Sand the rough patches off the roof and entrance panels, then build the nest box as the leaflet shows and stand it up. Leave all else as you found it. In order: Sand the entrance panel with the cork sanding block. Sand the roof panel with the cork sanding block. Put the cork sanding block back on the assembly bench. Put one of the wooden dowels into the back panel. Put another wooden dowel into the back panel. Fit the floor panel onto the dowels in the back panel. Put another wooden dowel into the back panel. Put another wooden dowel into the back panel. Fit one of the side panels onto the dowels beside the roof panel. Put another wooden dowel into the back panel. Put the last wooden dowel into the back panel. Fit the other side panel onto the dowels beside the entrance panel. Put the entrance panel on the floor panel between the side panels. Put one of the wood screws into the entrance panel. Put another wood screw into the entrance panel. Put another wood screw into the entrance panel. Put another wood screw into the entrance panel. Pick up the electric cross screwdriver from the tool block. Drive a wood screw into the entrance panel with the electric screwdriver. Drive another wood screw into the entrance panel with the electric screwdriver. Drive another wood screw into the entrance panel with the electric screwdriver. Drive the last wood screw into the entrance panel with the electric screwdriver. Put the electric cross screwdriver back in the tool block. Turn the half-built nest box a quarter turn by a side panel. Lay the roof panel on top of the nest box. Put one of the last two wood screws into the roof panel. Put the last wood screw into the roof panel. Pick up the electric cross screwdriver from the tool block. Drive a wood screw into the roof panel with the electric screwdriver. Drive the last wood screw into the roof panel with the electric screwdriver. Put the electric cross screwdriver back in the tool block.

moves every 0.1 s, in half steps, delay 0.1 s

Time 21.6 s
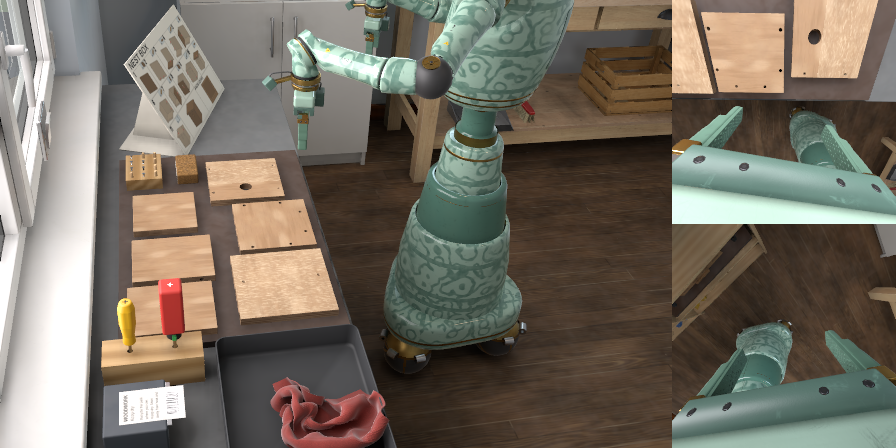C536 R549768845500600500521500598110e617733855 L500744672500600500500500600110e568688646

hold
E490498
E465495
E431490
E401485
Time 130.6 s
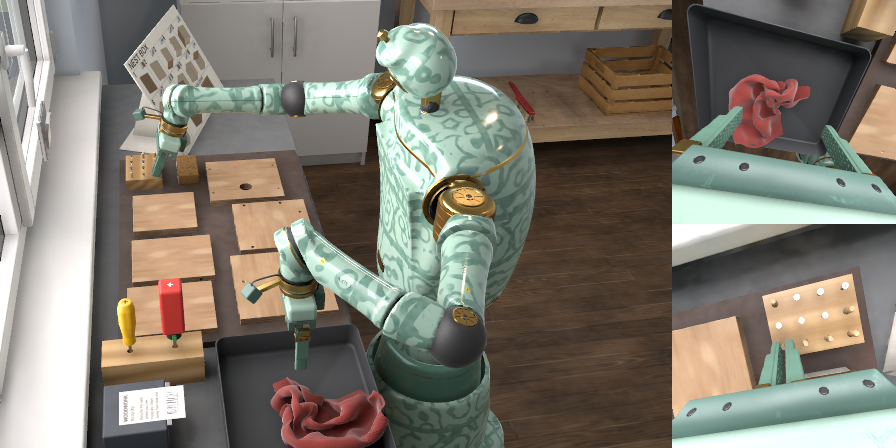C536 R408787685467594493478500598006e495738710 L504754508500600500480500598110e565708471

hold
R500488500
R500476500
R502468500
R506468499500496500500
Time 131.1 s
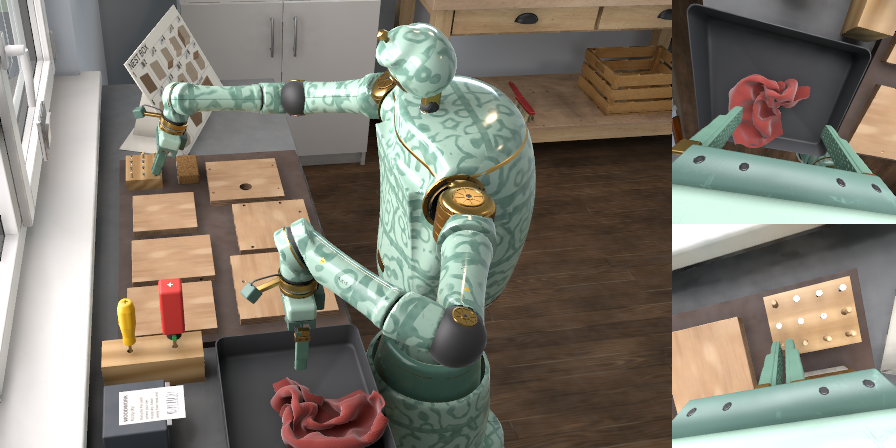C536 R407784685467594493478500598006e495737710 L503754509500600500480500598110e565708471

R522460490500484500500
R541458478500468500500
R560472468500454500500
R571490464500446500500
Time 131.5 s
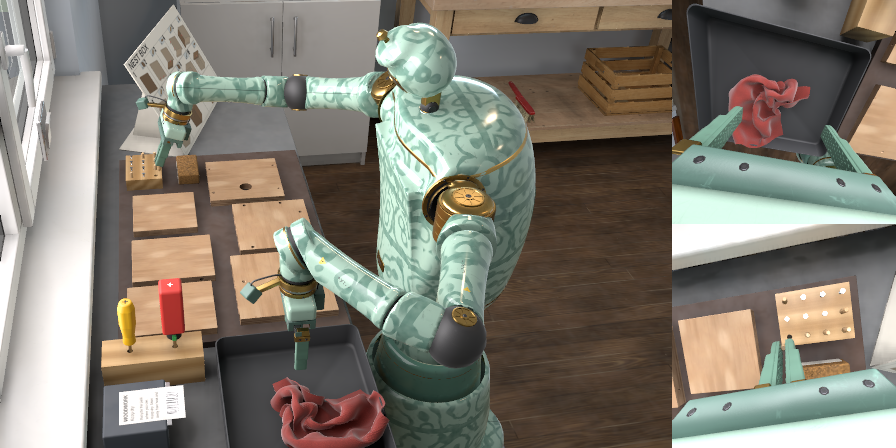C536 R413776682468594488464499593006e498735716 L503754509500600500480500598110e565708471

R575502463500442500500
R575504463500442498500
R576504461500442498500
R578504461500442498500
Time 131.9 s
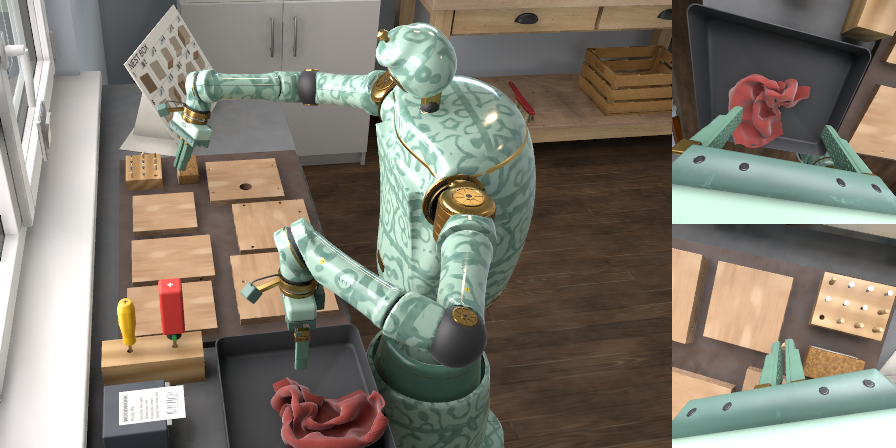C536 R428776674475594477430499571006e505735722 L504754509500600500480500598110e565708471

R577504463500442500500
R577504465500442500500
R577504465500442498500
R579504464500442498500
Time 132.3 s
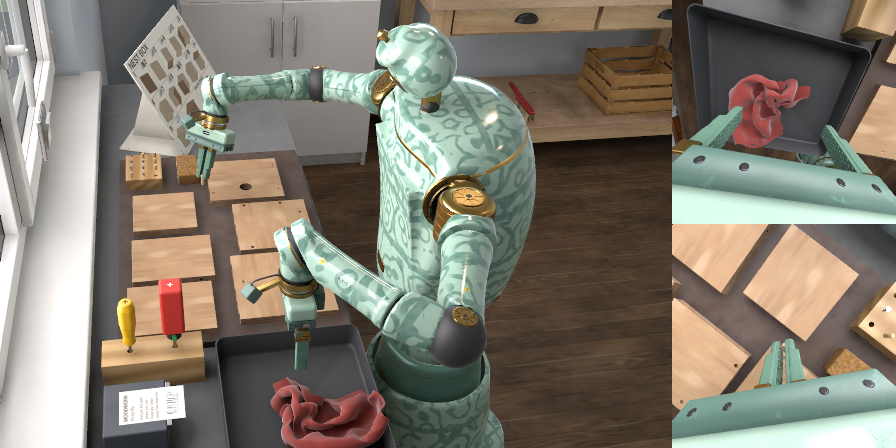C536 R442777667485594469409499541006e509735726 L504754509500600500480500598110e565708471

R579504464500442498500
R579504466500442498500
R581506466500442498500
R579506466500442500500
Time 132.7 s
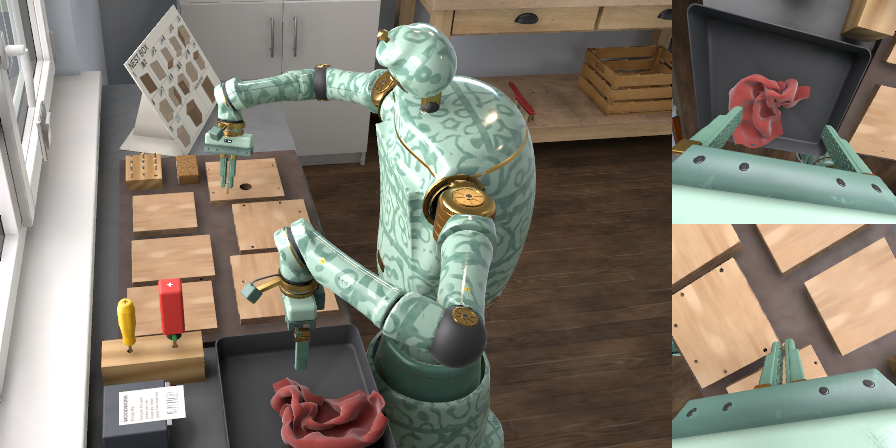C536 R460777659501594466400500496006e511735727 L504754508500600500480500598110e565708471

R579504466500442500500
R578504468500442498500
R578504470500442498500
R578504468500442498500e489520483
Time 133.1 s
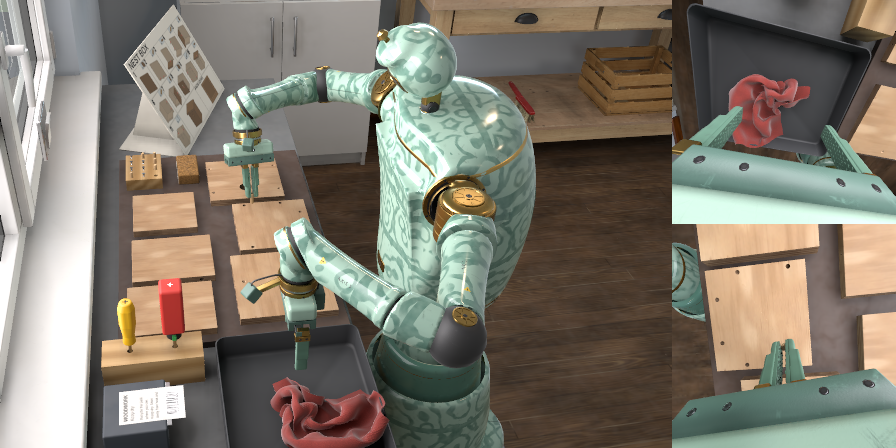C536 R476778652515594470410500456006e511737726 L504754509500600500480500598110e565708471

R578504470500442500500
R578504470500442500500
R578502470500444498500
R576504469500444498500
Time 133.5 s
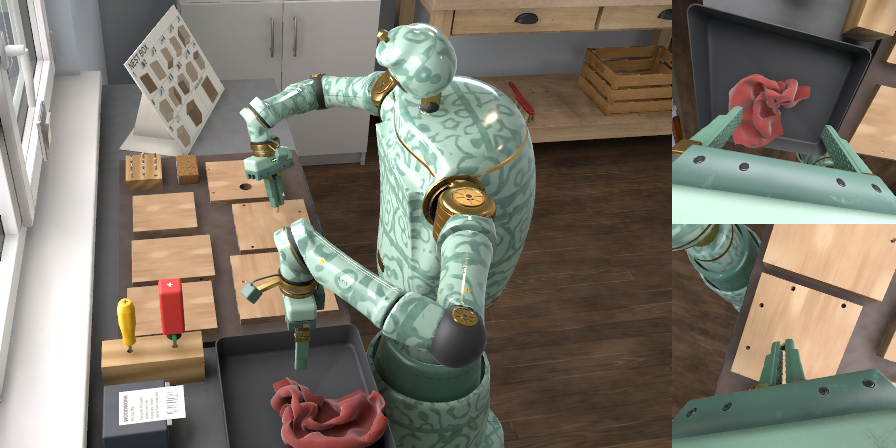C536 R492779646526594478436500423006e507741721 L504754509500600500480500598110e565708471

R569514474500446500500
R560524478500454500500
R538518486500472498500
R515506495
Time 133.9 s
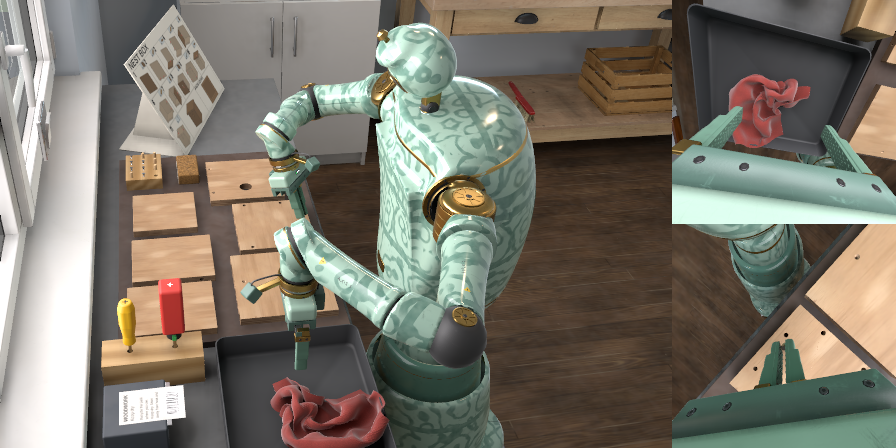C536 R505782641532594488464500407006e504745716 L504754508500600500480500598110e565708471

R502500500500498500500
hold
R500500500
R497506497
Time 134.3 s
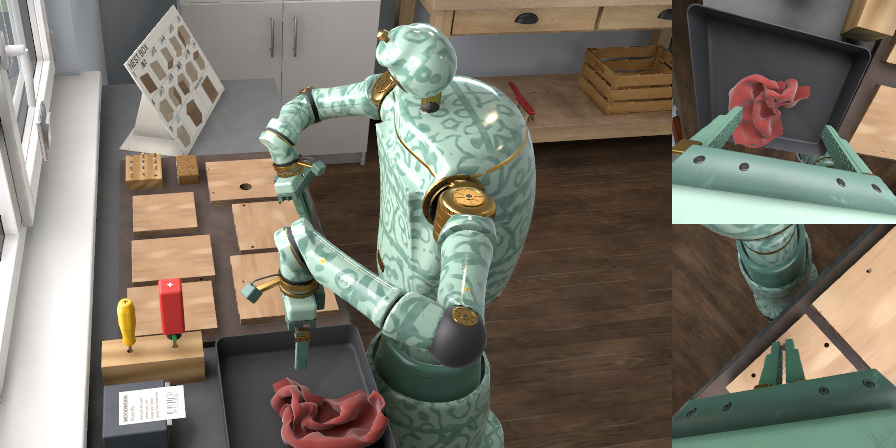C536 R506782640533594489469500405006e503745715 L504754509500600500480500598110e565708471

R495512495500498502500
R499512496
R502508498
R504504499
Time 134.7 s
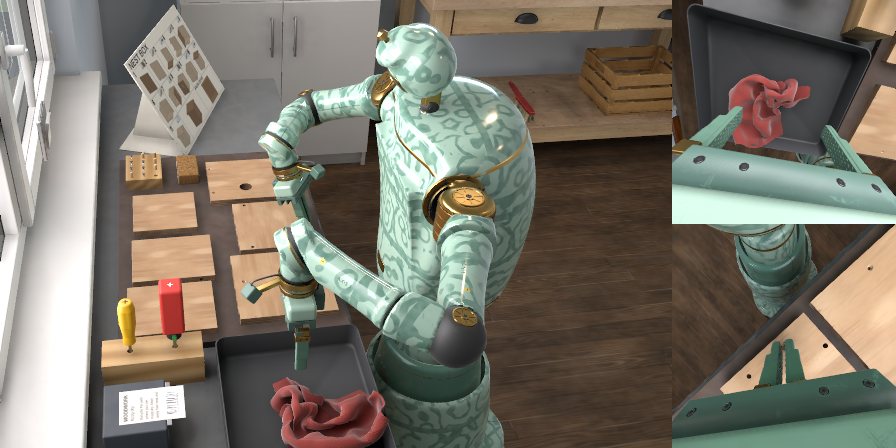C536 R506785639532594490470500405006e504747714 L503754508500600500480500598110e565708471

R502504498
R500506500
R500508502
R500506502
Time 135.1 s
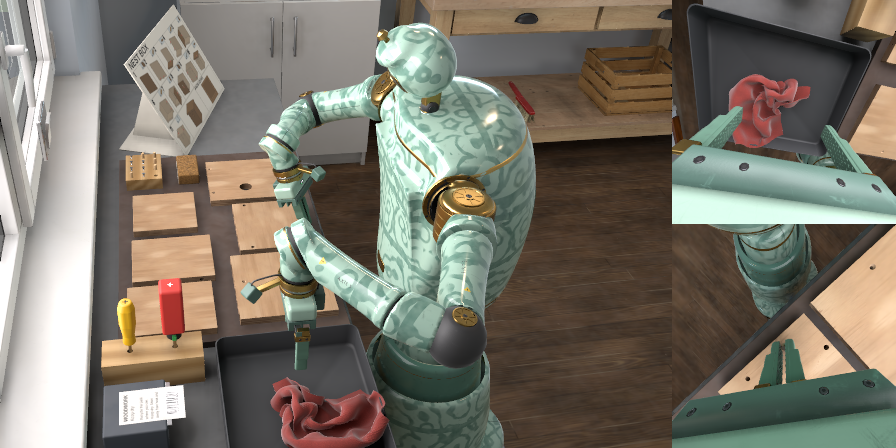C536 R506786639532594489470500405006e504748714 L503754508500600500480500598110e565708471

hold
hold
hold
R502502498e503508497
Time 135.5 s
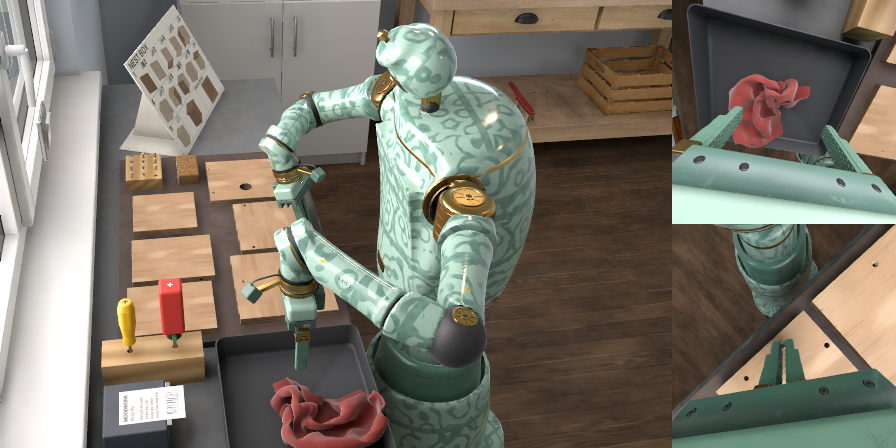C536 R506787639532594490470500405006e505748714 L504754508500600500480500598110e565708471

R500504500500500500512e505510497
hold
hold
hold
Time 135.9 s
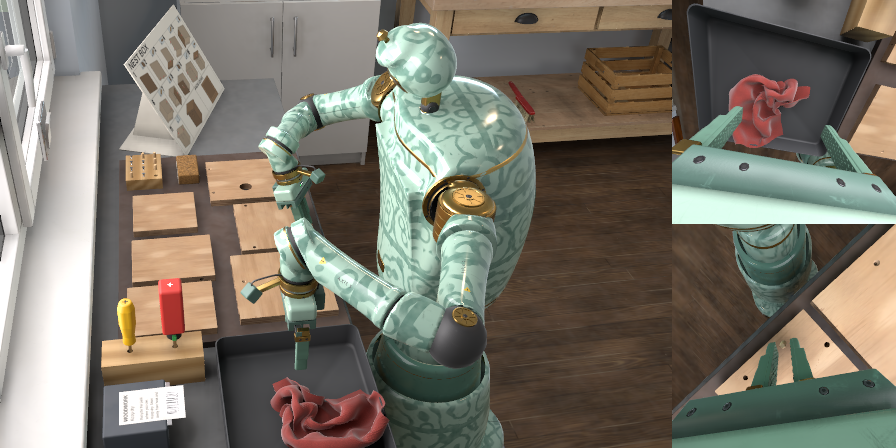C536 R506787639532594490470500405018e505749714 L504754508500600500480500598110e565709471

R502494500502500502500
R502476498505500515500
R500460498509500526500
R500468500506500520500
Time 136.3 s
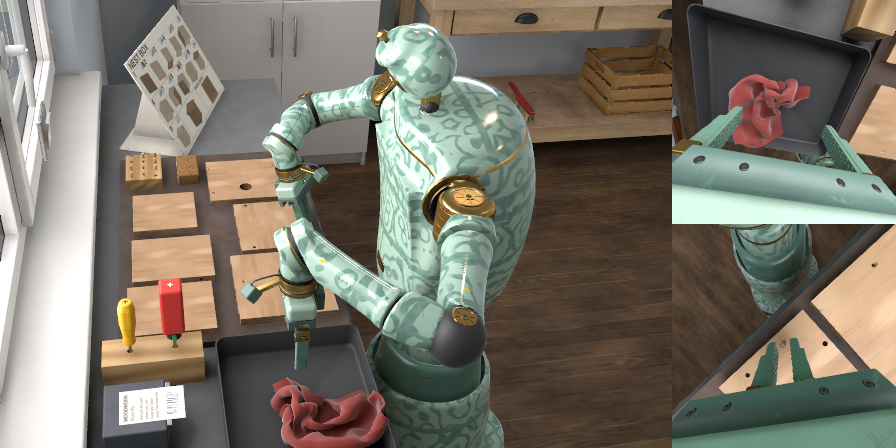C536 R506783639523597493470500405018e502746713 L504754509500600500480500598110e565709471

hold
R502498502500500500500
R502498500500500500482
hold
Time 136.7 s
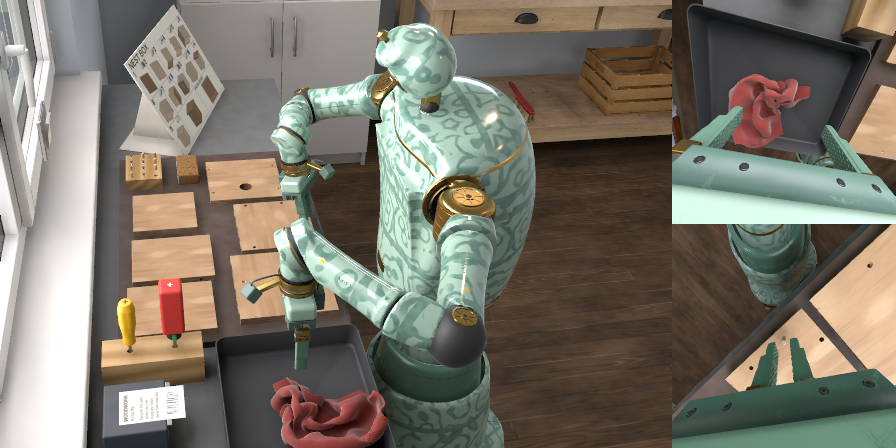C536 R506781639520598494470500405012e501745712 L503754509500600500480500598110e565709471

hold
R500500500
R500502500
R500512500
R502522500
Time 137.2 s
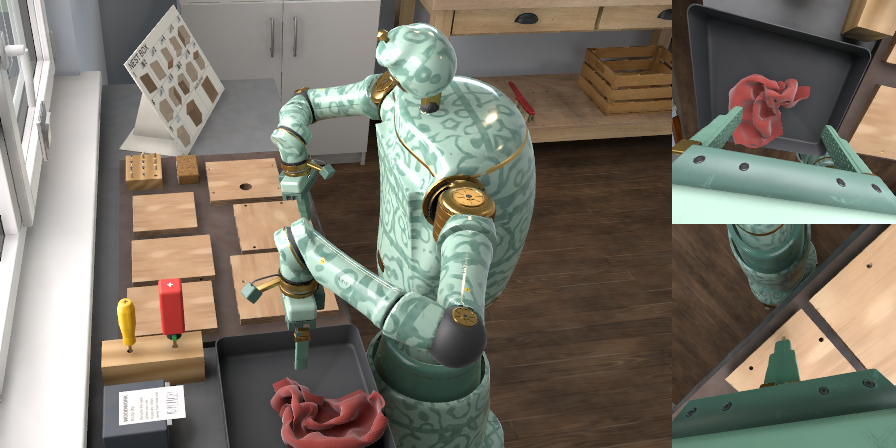C536 R506782639520598494470500405000e501745712 L504754508500600500480500598110e565709471

R500528502
R500528502
R500522502
hold
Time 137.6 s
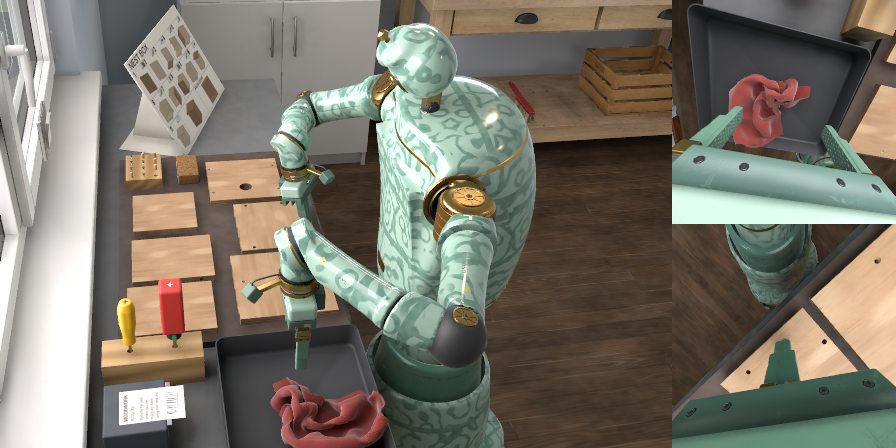C536 R506785639520598493470500405000e503747713 L504754508500600500480500598110e565708471

hold
hold
R500500500500500500510
R500500500500500500505 L500500500
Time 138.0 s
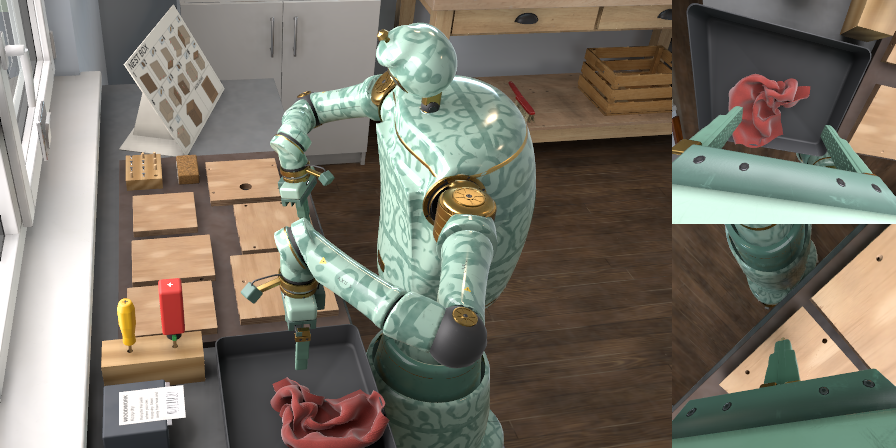C536 R505786639520598494470500405000e503747713 L504754509500600500480500598110e565709471

hold
hold
hold
R502482498
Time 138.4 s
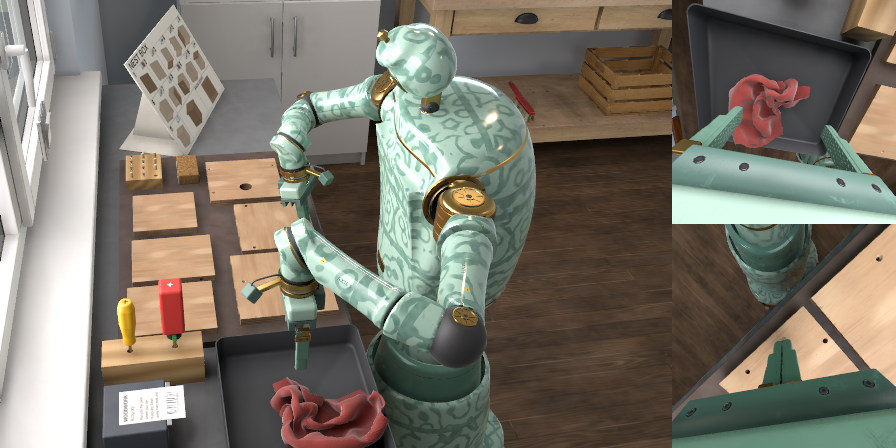C536 R505786639520598494470500405000e503747713 L504754509500600500480500598110e565709471

R504468499
R504474501
hold
hold
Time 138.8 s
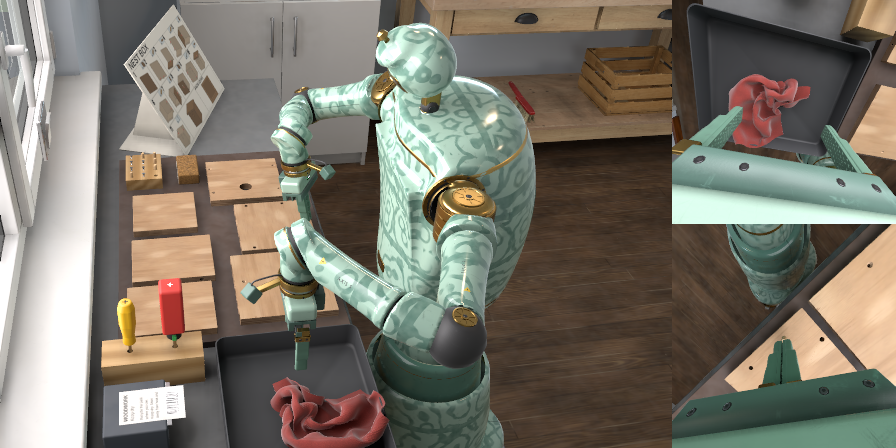C536 R506781639519598494470500405000e501744713 L504754508500600500480500598110e565709471

hold
R480474508498514498522
R459454520498532498500
R440464530498546500500
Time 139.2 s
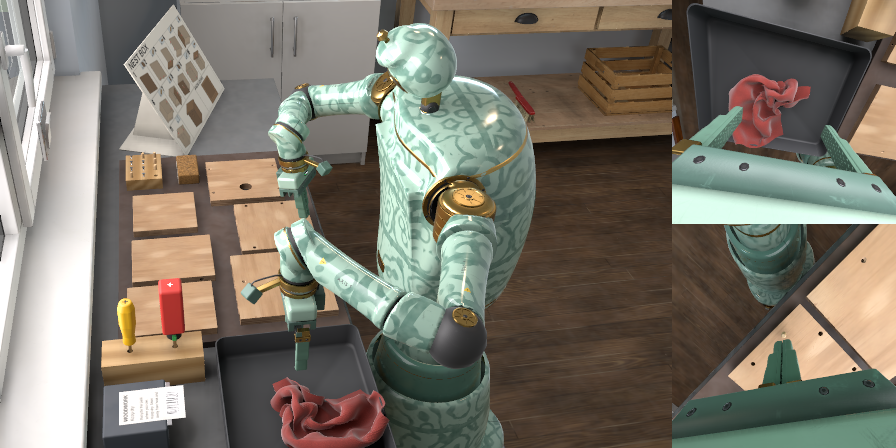C536 R502777641520598491460500408022e501740716 L504754508500600500480500598110e565709471

R429488534498554500500
R425498535497558497500
R423500537497558497500e528492531
R422500539496558499500
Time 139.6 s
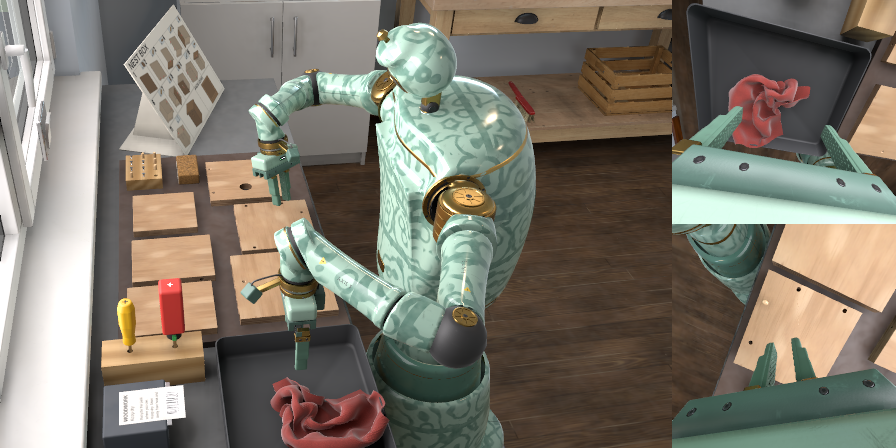C536 R487775648516597482427499432022e506736723 L504754508500600500480500598110e565709471

R424500539498556500500
R425500537498556500500
R425500537496558499500
R422500539496558499500
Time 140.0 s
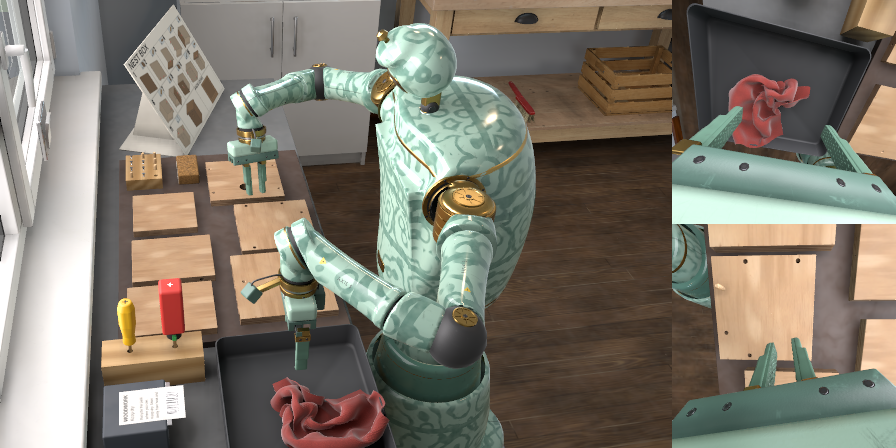C536 R473776655509597476407500462022e509734726 L504754508500600500480500598110e565709471

R422500539498558502500
R422500539498558502500
R424500539496556501500
R422500539496556501500
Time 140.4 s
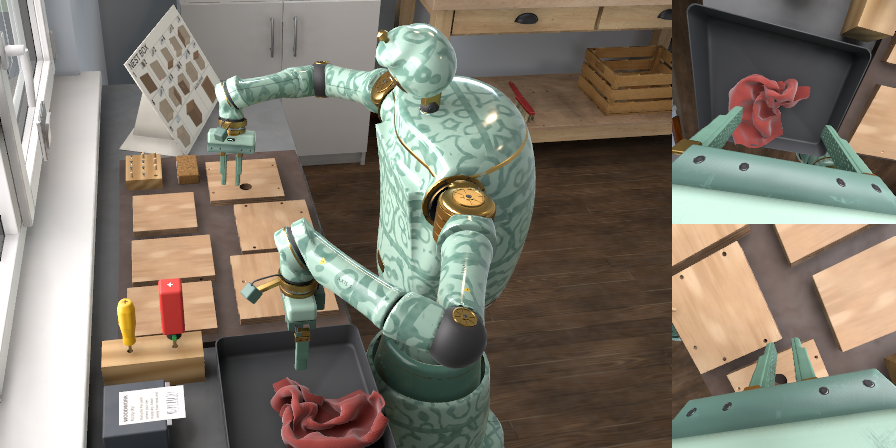C536 R454776665497596472400500509022e510733727 L504754508500600500480500598110e565709471

R424500539498556502500
R424500539498558502500
R424500539498558502500
R422500539498558502500
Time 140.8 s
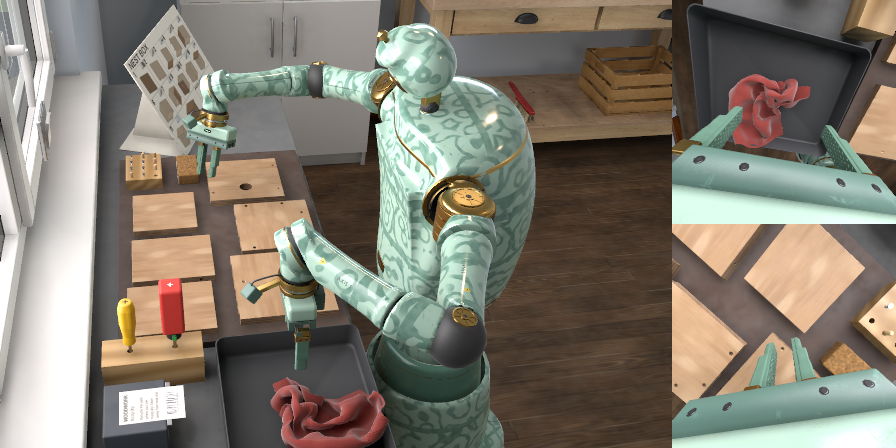C536 R438777673486596474413500549022e507733725 L504754509500600500480500598110e565709471

R422500541497556503500
R424502541497556503500
R424500541497558503500
R424500541497558503500
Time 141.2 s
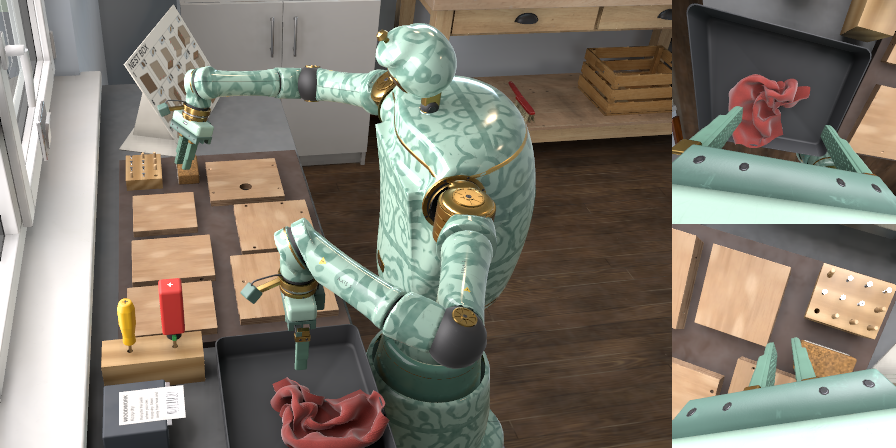C536 R424777681476595480436500576022e503733722 L504754509500600500480500598110e565709471

R426502539497556503500
R430514538500554502500
R440526532500546502500
R465520519500528502500
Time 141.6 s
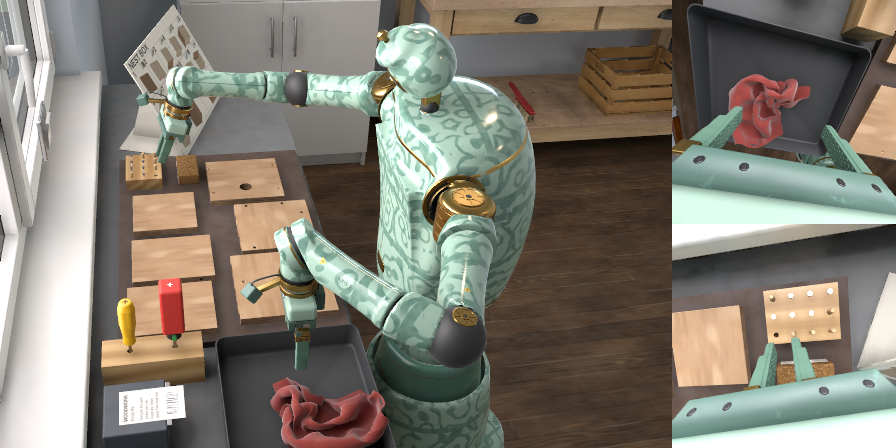C536 R407780691469594491474501597022e495734712 L503754508500600500480500598110e565709471

R489508506
hold
hold
R500512500502500502500
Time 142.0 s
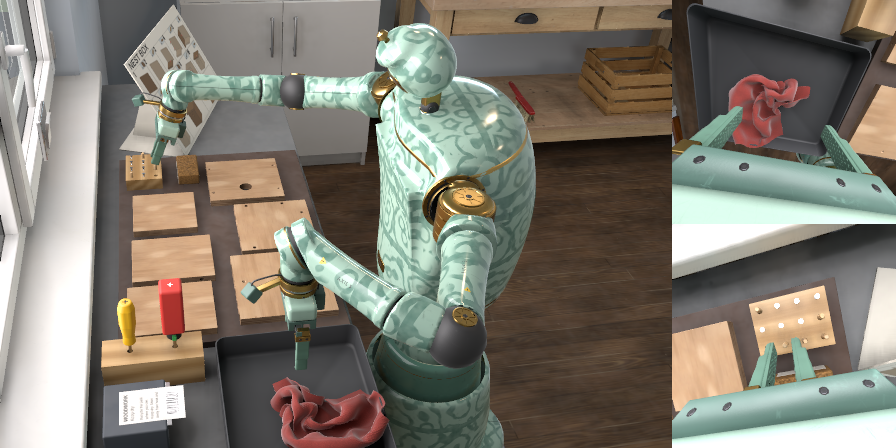C536 R406781692467594492478500598022e494734711 L504754509500600500480500598110e565709471

R500526500
R500528500
R500520500
hold
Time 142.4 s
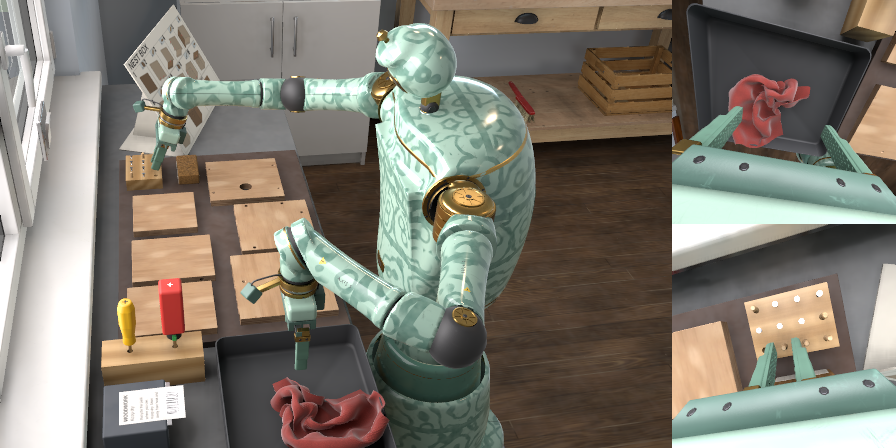C536 R406786692467594493478500598022e495736711 L504754509500600500480500598110e565709471

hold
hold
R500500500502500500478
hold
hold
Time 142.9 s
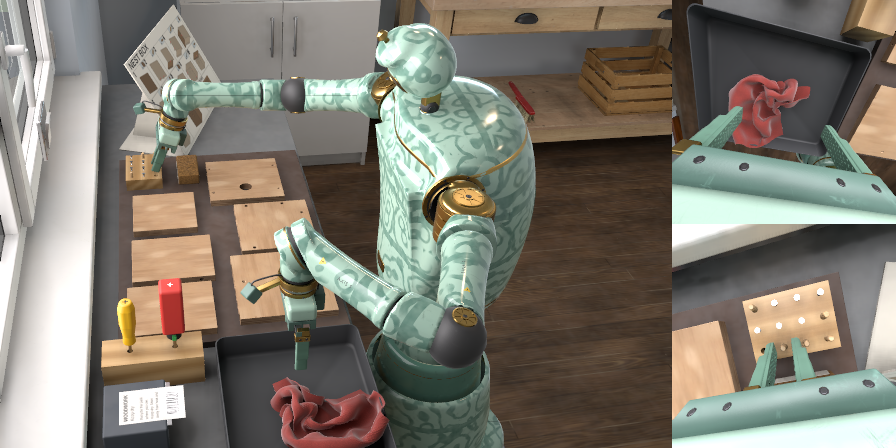C536 R406787692466594494478499598008e495737711 L504754509500600500480500598110e565709471

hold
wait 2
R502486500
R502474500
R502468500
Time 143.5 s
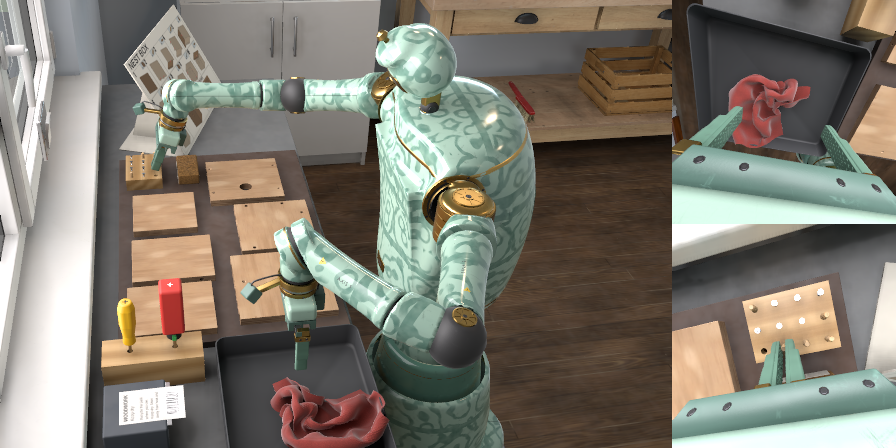C536 R406786692466594494478499598006e495736711 L503754509500600500480500598110e565709471

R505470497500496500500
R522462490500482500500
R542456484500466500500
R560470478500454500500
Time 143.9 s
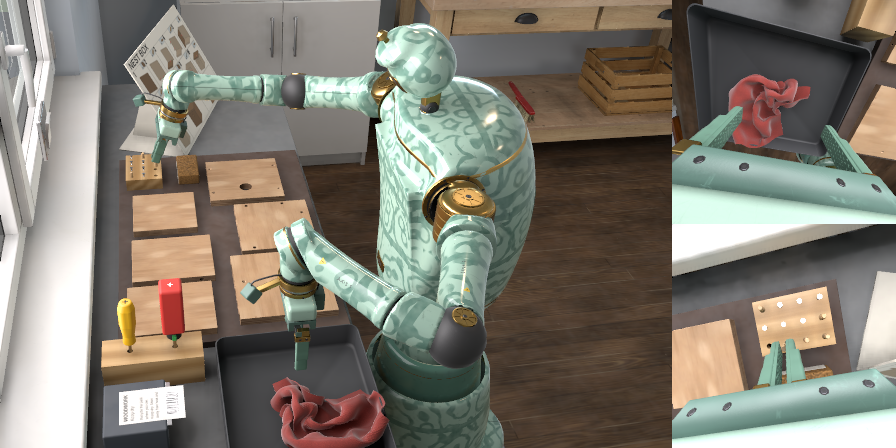C536 R407779691466594492474499596007e496734713 L503754508500600500480500598110e565709471

R567490473500446500500
R572502470500444498500
R574504471500442498500
R576504471500442498500
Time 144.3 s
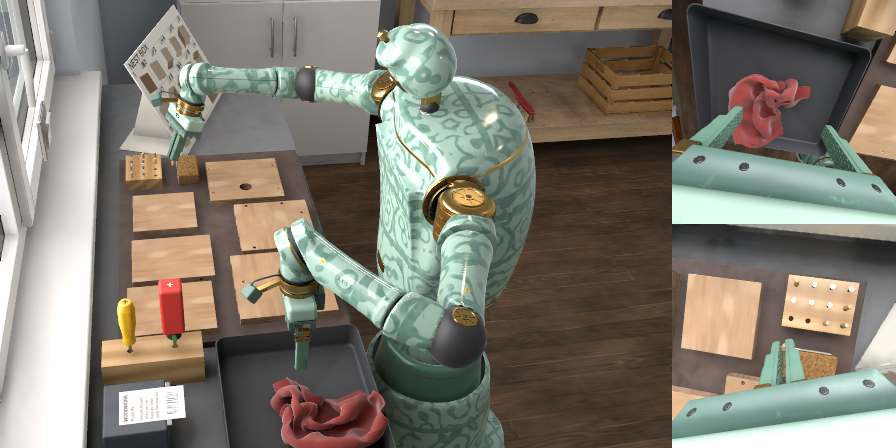C536 R422776685472594480437498578006e505733723 L503754509500600500480500598110e565709471

R576504471500442500500
R575504473500442500500
R575504473500442498500
R575504473500440498500
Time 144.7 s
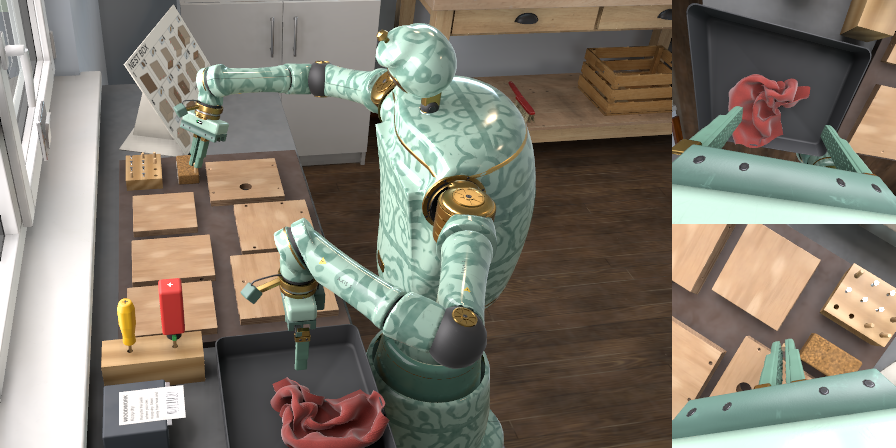C536 R436776680481594472414498550006e510732728 L504754509500600500480500598110e565709471

R575504473500442498500
R575504473500442498500
R575502475500442498500
R577502476500442498500
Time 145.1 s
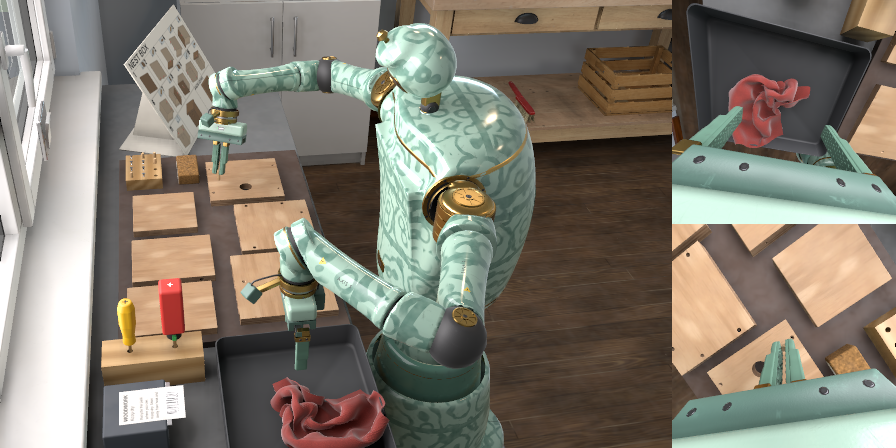C536 R451777674495594467401499511006e515731731 L504754509500600500480500598110e565709471

R577504476500442500500
R577504476500442500500
R576504477502440498500
R576504477502442498500
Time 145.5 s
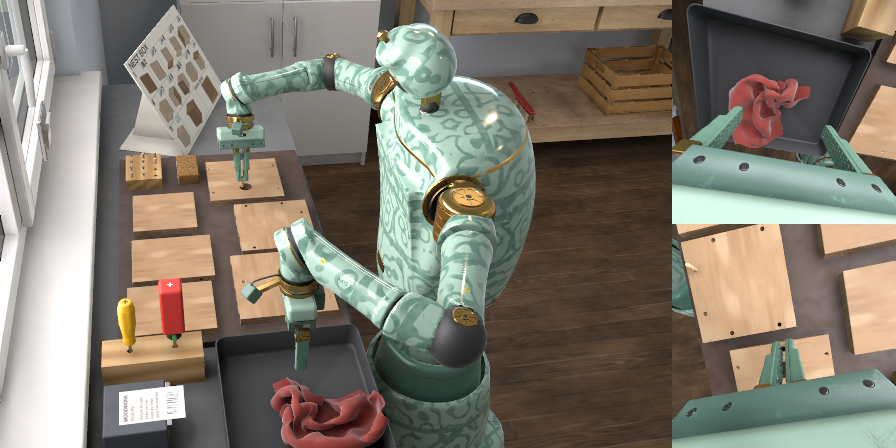C536 R467777669509594468405499470006e517730733 L504754509500600500480500598110e565709471

R576504477500442498500
R576504477500442498500
R574504479500442498500
R574504479500442498500
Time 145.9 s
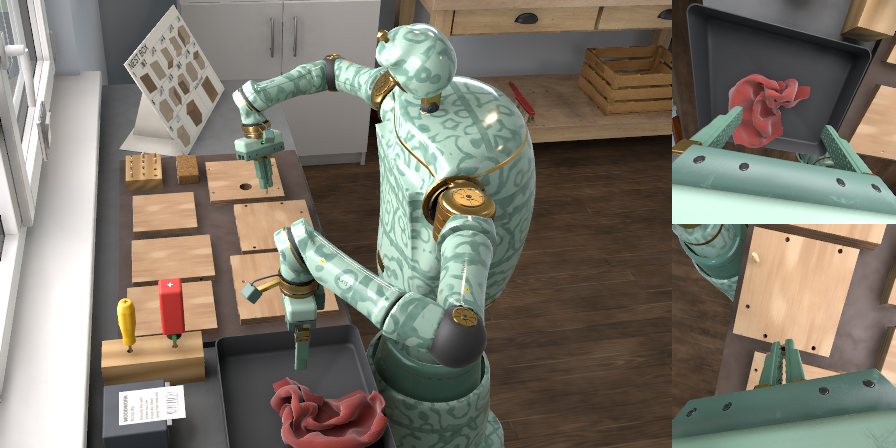C536 R484778663523594476429500430006e517731732 L504754509500600500480500598110e565709471

R574506479500442500500
R569514482502446500500
R559522484502454498500
R535518489500472498500
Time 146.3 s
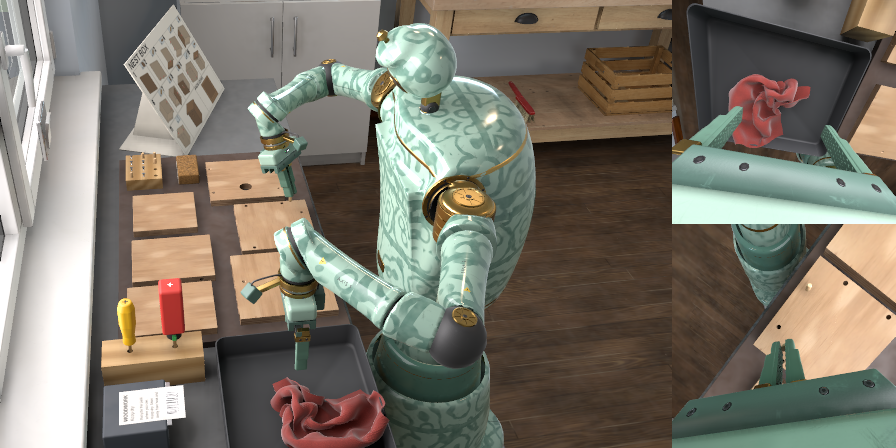C536 R499780659531594488462500407006e515735730 L504754508500600500480500598110e565709471

hold
R502500500
hold
R502500500
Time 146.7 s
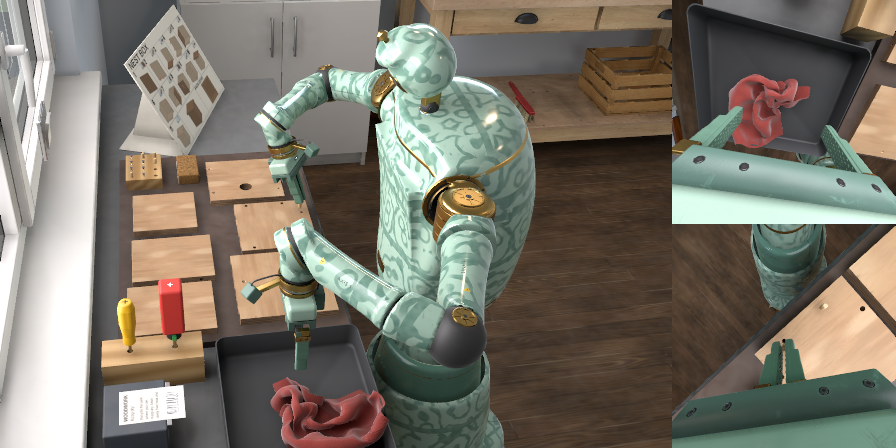C536 R502782658532594490470500405006e514736729 L504754509500600500480500598110e565709471

R506508501e508510500
R508516502
R508516502
R504508499
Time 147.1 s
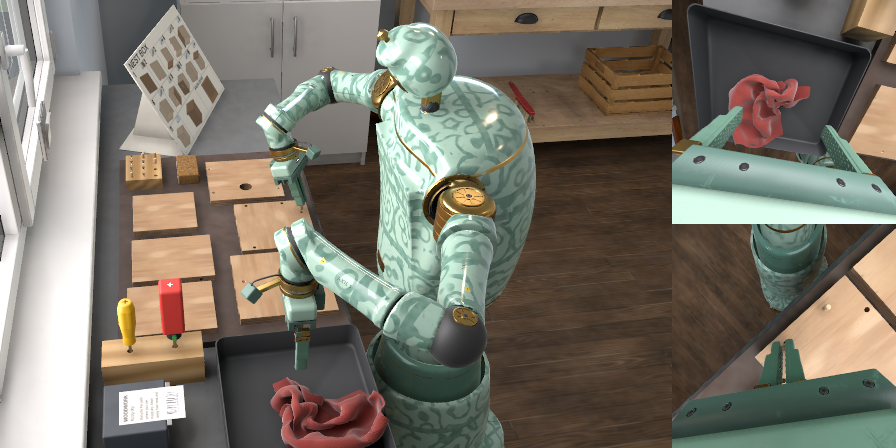C536 R503785658532594490470500405006e516738729 L504754509500600500480500598110e565708471

R504504499
R504504499
R502506500
R500508500
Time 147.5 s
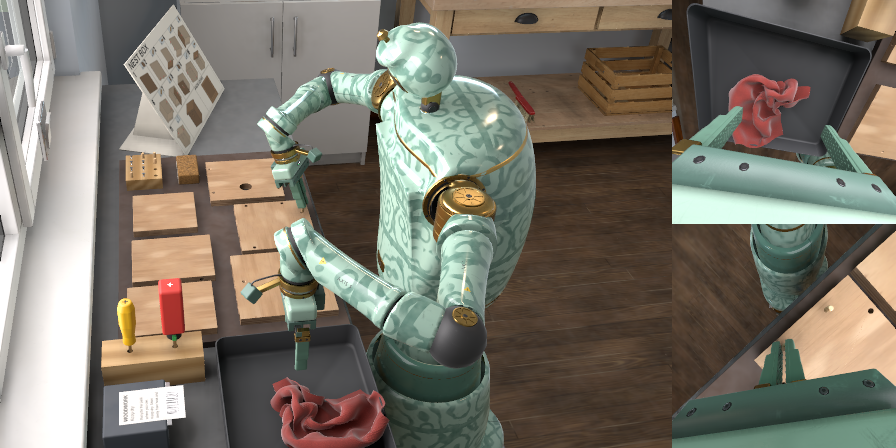C536 R503786658532594490470500405006e516739729 L504754509500600500480500598110e565708471

hold
R500504500
hold
hold
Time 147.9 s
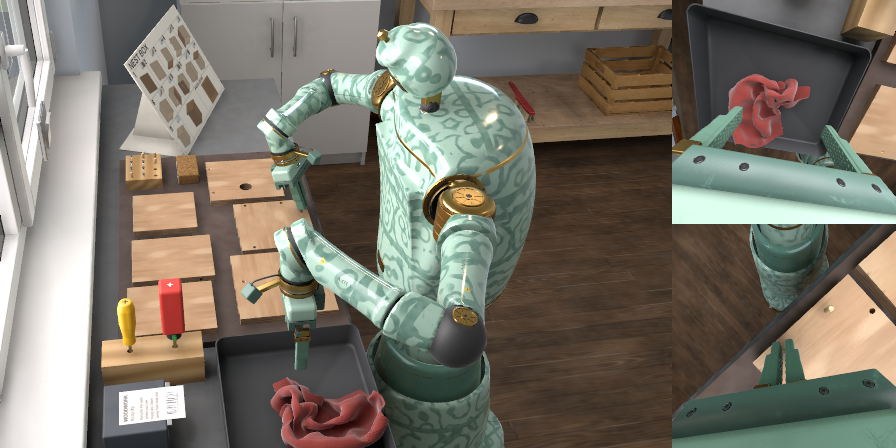C536 R503787658532594490470501405006e516739729 L504754509500600500480500598110e565708471

hold
R500502500
R502504500498500500512
hold
